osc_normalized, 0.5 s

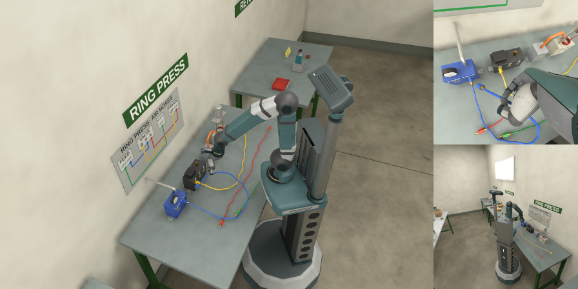R 411 -68 221, 25 54 -80, 9 -84 -53, 0, tips 18 36 107, 19 50 109, 6 45 62. Base. Camera 477 1004 1473, -8 -71 -70, -98 17 -7

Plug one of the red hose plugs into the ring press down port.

[0.000, -0.002, 0.001, 0.000, 0.000, 0.000, 1.00, -0.013, -0.073, 0.070, -0.019, 0.057, 0.077, 0.000, 0.006, -0.011, 0.000, 0.000, 0.000]
